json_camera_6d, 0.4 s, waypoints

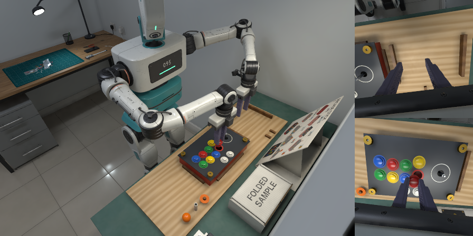R 192 101 987, 3 74 67, 75 -46 47, 23. L 347 -38 1157, 4 75 66, 70 -49 51, 60. Base. Camera 1681, -4 -74 -67
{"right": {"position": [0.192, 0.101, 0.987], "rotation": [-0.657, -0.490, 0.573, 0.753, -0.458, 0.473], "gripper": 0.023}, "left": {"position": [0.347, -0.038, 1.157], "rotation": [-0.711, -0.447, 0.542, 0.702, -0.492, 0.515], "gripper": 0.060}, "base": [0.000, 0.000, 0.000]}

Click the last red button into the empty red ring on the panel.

{"right": {"position": [0.200, 0.111, 1.009], "rotation": [-0.657, -0.487, 0.575, 0.753, -0.463, 0.469], "gripper": 0.000}, "left": {"position": [0.395, -0.071, 1.193], "rotation": [-0.713, -0.447, 0.541, 0.700, -0.498, 0.512], "gripper": 0.060}, "base": [0.000, 0.000, 0.000]}
